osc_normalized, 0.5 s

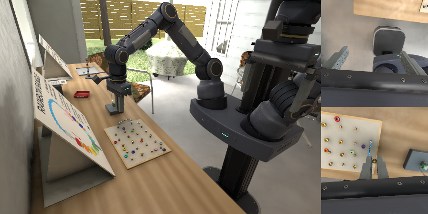R 543 -222 97, 0 0 -100, 23 -97 0, 10. L 341 244 305, 0 0 -100, 0 -100 0, 110. Base. Camera 765 431 466, -49 -74 -47, -85 53 5

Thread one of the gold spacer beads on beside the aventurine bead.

[-0.085, -0.574, 0.147, 0.006, -0.001, -0.278, 1.00, 0.000, -0.002, 0.000, 0.000, 0.000, 0.000, -1.00, 0.000, 0.000, 0.000]
